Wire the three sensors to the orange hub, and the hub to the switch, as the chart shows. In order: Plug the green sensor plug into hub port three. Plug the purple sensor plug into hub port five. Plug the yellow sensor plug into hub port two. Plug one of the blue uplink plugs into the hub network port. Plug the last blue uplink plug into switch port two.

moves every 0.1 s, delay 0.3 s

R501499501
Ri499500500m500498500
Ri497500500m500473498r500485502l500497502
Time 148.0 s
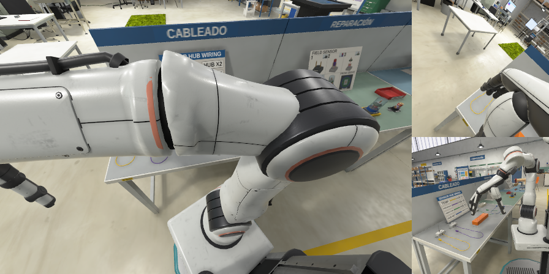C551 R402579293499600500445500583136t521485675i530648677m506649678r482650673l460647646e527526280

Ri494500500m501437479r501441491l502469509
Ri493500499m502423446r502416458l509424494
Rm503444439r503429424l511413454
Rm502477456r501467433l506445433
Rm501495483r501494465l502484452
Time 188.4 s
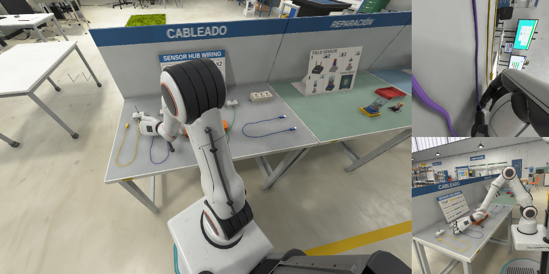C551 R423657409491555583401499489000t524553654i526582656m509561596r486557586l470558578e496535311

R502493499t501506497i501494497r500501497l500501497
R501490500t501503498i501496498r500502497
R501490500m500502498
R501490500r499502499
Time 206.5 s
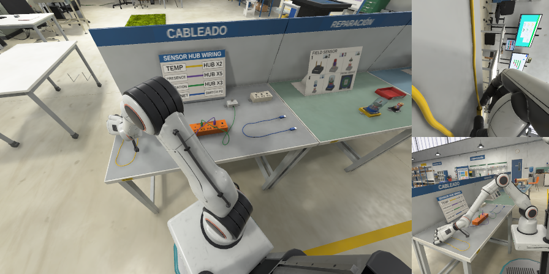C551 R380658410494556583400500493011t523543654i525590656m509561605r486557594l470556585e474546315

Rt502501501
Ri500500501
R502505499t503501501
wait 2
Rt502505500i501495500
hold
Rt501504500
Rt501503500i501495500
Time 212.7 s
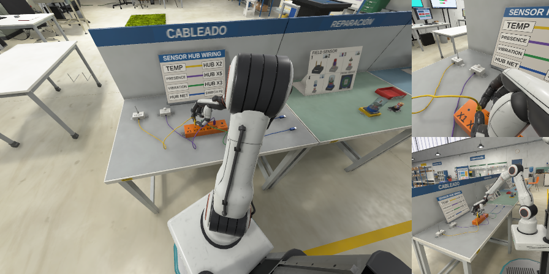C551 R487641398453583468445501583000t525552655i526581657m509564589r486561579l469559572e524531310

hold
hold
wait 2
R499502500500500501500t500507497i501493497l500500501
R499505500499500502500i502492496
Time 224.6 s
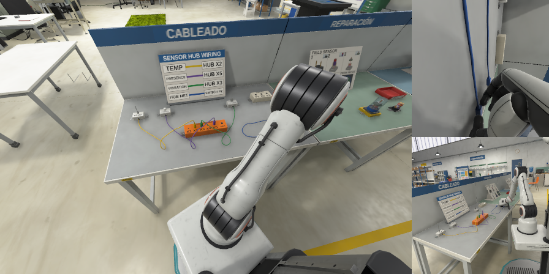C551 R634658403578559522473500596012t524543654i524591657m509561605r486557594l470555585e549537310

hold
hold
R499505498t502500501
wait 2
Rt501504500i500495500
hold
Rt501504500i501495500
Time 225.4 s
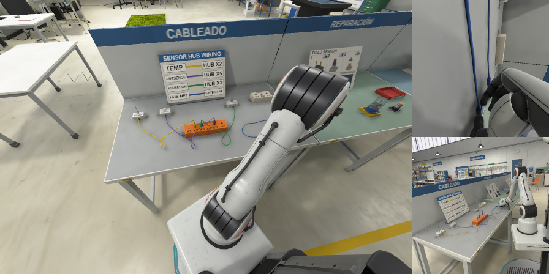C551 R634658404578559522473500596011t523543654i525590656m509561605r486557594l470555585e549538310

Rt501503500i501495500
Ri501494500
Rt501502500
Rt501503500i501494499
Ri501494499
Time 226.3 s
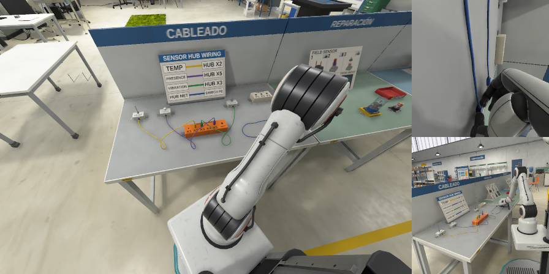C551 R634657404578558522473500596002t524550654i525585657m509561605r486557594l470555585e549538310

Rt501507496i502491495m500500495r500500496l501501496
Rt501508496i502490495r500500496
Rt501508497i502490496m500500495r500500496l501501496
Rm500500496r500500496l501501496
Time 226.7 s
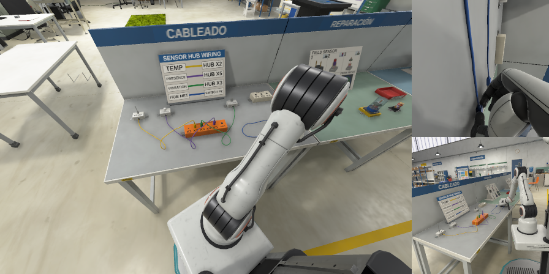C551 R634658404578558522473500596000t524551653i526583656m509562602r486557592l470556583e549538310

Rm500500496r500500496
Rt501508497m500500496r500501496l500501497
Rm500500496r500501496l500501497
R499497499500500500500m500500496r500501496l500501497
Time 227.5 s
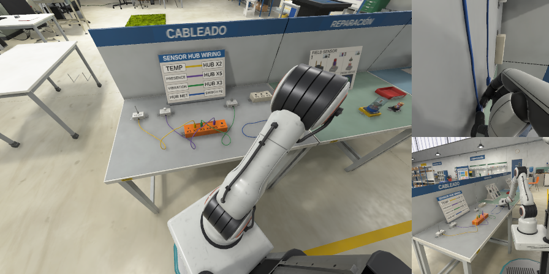C551 R634656403578559522473499596000t524551654i526582656m509562592r486558582l470558574e548537309

R484462498511500507500i501495498
R479458499513499510500t501505498i501494497r500502499
R474457499514498512500t501506498i501493497
R469461499514497515500t501507497i501492496
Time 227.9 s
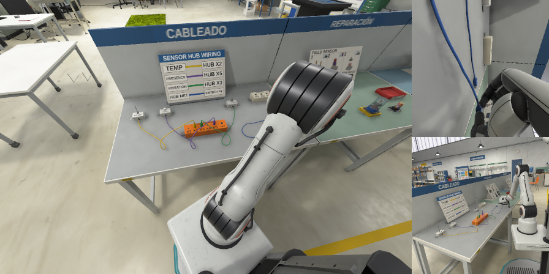C551 R630643403575559529473487595001t524551654i526582656m509564589r486560580l469560572e542532302

R462470499512496517500t501508497i501491496
R457481499508495519500t501509496
R453490500506493520500
R452496500504492521500
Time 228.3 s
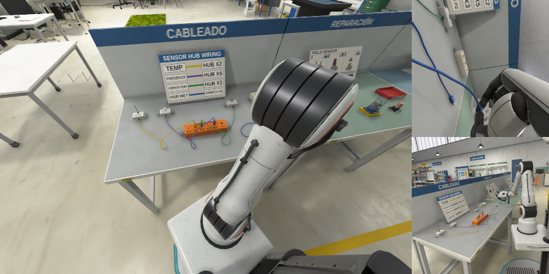C551 R615627403560567545475462589001t524551654i526582656m509564589r486561579l469560572e531527291

R452499500501492522500
R452498501500492522500
R452499501498492521500
R452499502496491521500
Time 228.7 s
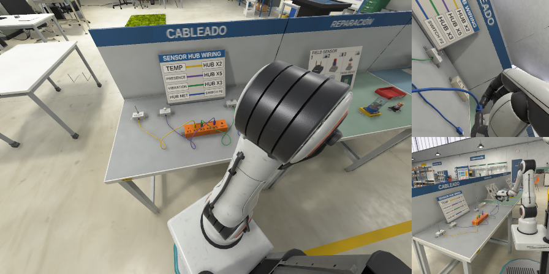C551 R593625404532578554479450584001t524551654i526582656m509564589r486561579l469560572e525526285

R452499502494491522500
R453499503493491521500
R452499503491491520500
R451499504488490519500
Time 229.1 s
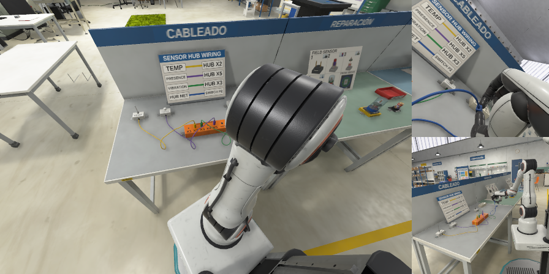C551 R571625404500586551485449585001t524551654i526582656m509564589r486561579l469560572e523526284

R451499504487490518500
R453502505485490517500
R454506505482490516500
R460513505481492514500
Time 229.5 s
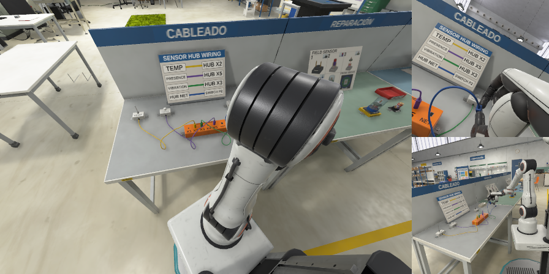C551 R548625405470589534486460591001t524551654i526582656m509564589r486561579l469560572e524526286

R468520505481494512500
R477525504482496510500
R485526503485498508500
R492522502490499505500
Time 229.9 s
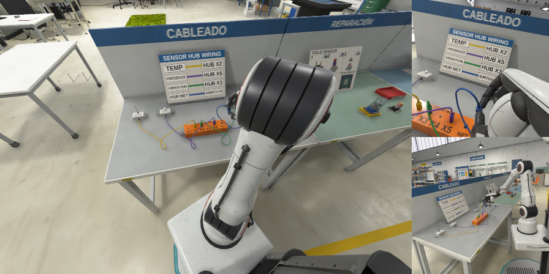C551 R530630405449586504481484597001t524551654i526582656m509564589r486561579l469560572e529528297

R496516501494500503500
R499509500497500501500t502508497i502492496
Rt501507498i501493497
Rt501503499i501496498
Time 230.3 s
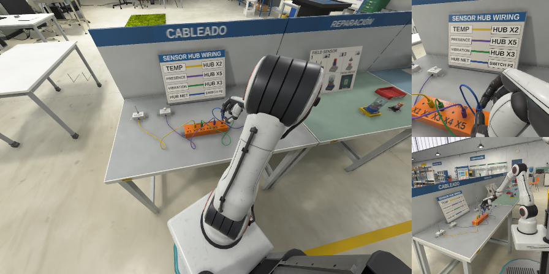C551 R525640405442580488479500598001t524551654i526582656m509564589r486561579l469560572e533532307

hold
hold
hold
hold
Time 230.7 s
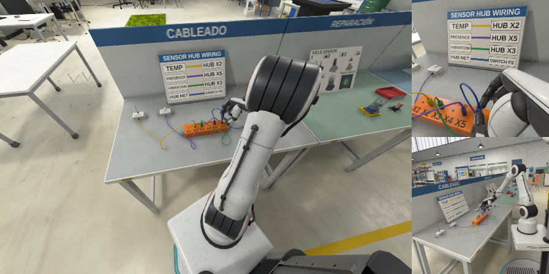C551 R525641405442580487479501598001t524550654i526582657m509564589r486561579l469560572e534532308

R500502500501502501500t501505498
R500504501502503501500t501507497i501494497
R500505500
R500505500501501500500i501493497
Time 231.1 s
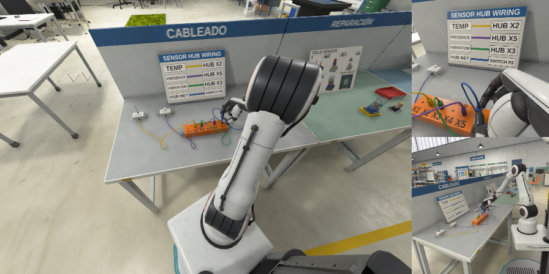C551 R525641405441580488480500598001t525550654i526582657m509564589r486561579l469560572e534532308

R500505500501501500500
R500504500
R500503499
R500503499
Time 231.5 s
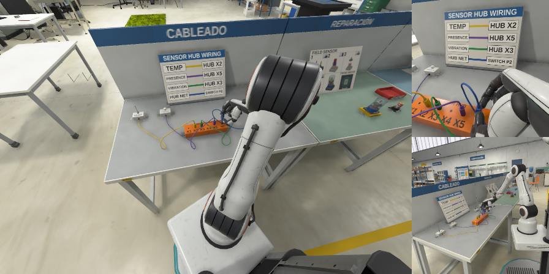C551 R525644406441580491482498598001t525551654i526582657m509564589r486561579l469560572e534532309

R499504499t501509497i501492496
R499504499t501510496i502490495
R499503499t501512495i502489494
R499503500t501514494i502487494
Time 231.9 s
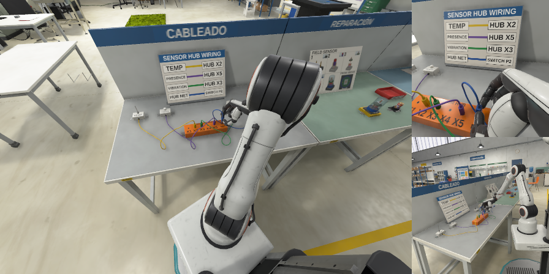C551 R525645406441580491483498598001t525551654i526582656m509564589r486561579l469560572e535533309

Rt502515493i503486493
Rt502516493i503485493
hold
hold
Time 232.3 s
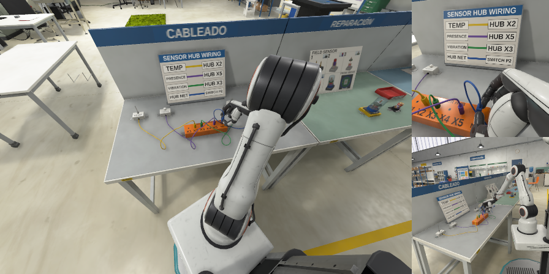C551 R526645406441580491483498598001t525551654i526582656m509564589r486561579l469560572e535533310

hold
hold
hold
hold
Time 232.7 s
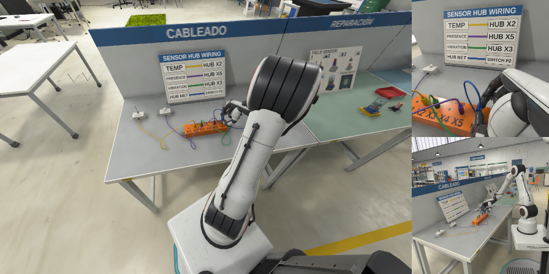C551 R526645406441580491483498598001t525551654i526581656m509564589r486561579l469560572e535533310

hold
hold
hold
hold
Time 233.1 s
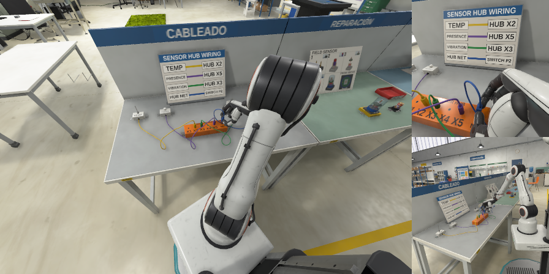C551 R526645406441580491483498598001t525551654i526581656m509564589r486561579l469560572e535533310

hold
hold
hold
hold
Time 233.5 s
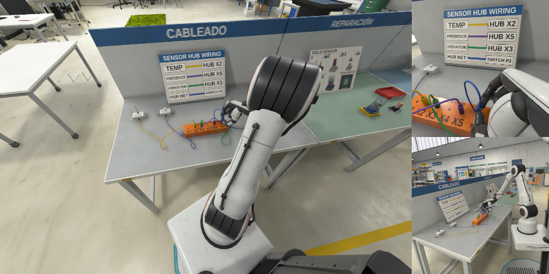C551 R526645406441580491483498598001t525551654i526581656m509564589r486561579l469560572e535533310

hold
hold
hold
hold
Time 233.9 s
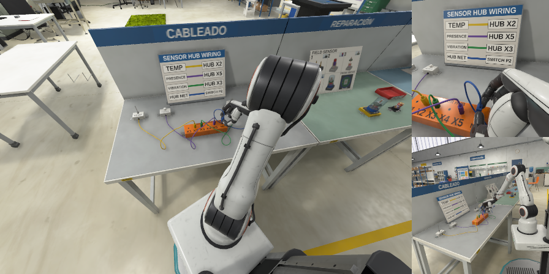C551 R526645406441580491483498598001t525551654i526581656m509564589r486561579l469560572e535533310

hold
R499499499
R499497499t502515493i502487493
R498495499t501513494i501488494
R499494499t501511495i501490495
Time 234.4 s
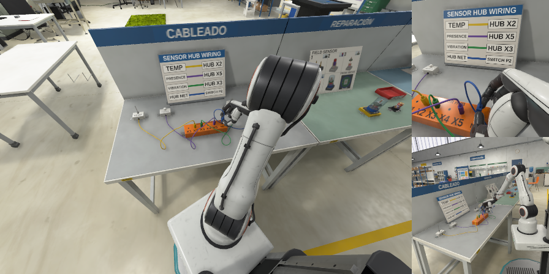C551 R526645406441580491483498598001t525551654i526581656m509564589r486561579l469560572e535533310

Rt501507497i501495498
R500498500t501505498i501496498
hold
hold
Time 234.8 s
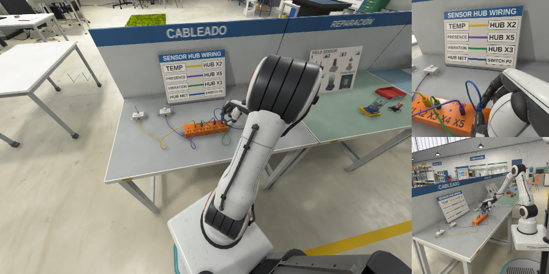C551 R525643406441580491483498598001t524551654i526581656m509564589r486561579l469560572e534532308

hold
R498499497501500497500
R497499494502501493500
R496499493503501491500
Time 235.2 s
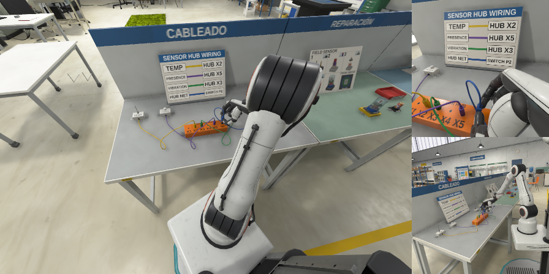C551 R525643406441580491483498598001t525551654i526582657m509564589r486561579l469560572e534532308

R496500493503501491500
R497501495502500492500t501506497i501494497
R499502497502500493500t501505498i501496498
R500502500
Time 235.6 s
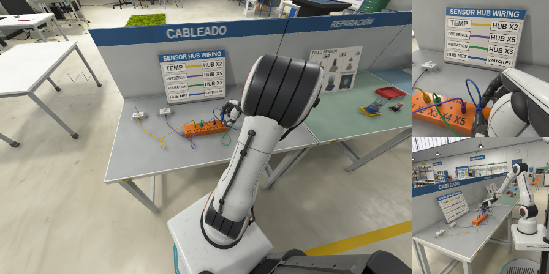C551 R525644404450587495484496599001t525551654i526582657m509564589r486561579l469560572e530529302

R501501502
R502501505
R503500506
R504500508
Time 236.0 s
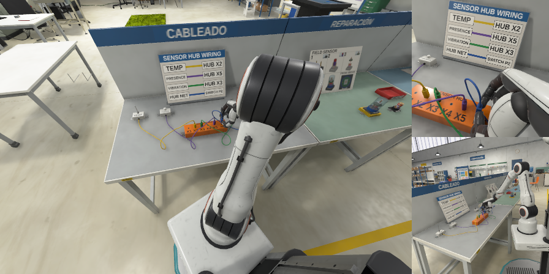C551 R525645404455589497484496599001t525551654i526582657m509564589r486561579l469560572e528529300

R505499509
R505499510
R505500510
R504499510
